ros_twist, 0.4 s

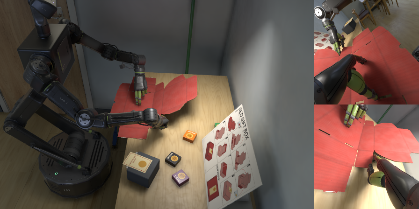R 613 -254 798, 5 -8 -100, 34 94 -6, 45, tips 29 83 91, 25 147 93, 4 139 114, -10 38 59, -22 37 55. L 483 27 797, 1 1 -100, -12 99 1, 96, tips 15 12 123, 23 -106 124, 6 -107 125, -10 -40 66, -22 -39 60. Base. Camera 641 -1244 1888, -2 74 -67, 100 5 2

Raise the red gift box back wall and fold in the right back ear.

right_twist: {linear: {x: 0.000, y: 0.000, z: 0.000}, angular: {x: 0.00, y: 0.00, z: 0.00}}
right_gripper: {position: 0.040}
right_thumb: {thumb_x: -0.023, thumb_y: -0.001, thumb_z: 0.010}
right_index: {index_x: -0.001, index_y: -0.032, index_z: 0.040}
right_middle: {middle_x: 0.000, middle_y: 0.000, middle_z: 0.000}
right_ring: {ring_x: 0.000, ring_y: 0.000, ring_z: 0.000}
right_little: {little_x: 0.000, little_y: 0.000, little_z: 0.000}
left_twist: {linear: {x: 0.000, y: 0.000, z: 0.000}, angular: {x: 0.00, y: 0.00, z: 0.00}}
left_gripper: {position: 0.096}
left_thumb: {thumb_x: 0.000, thumb_y: 0.000, thumb_z: 0.000}
left_index: {index_x: 0.000, index_y: 0.000, index_z: 0.000}
left_middle: {middle_x: 0.000, middle_y: 0.000, middle_z: 0.000}
left_ring: {ring_x: 0.000, ring_y: 0.000, ring_z: 0.000}
left_little: {little_x: 0.000, little_y: 0.000, little_z: 0.000}
cmd_vel: {linear: {x: 0.000, y: 0.000}, angular: {z: 0.000}}
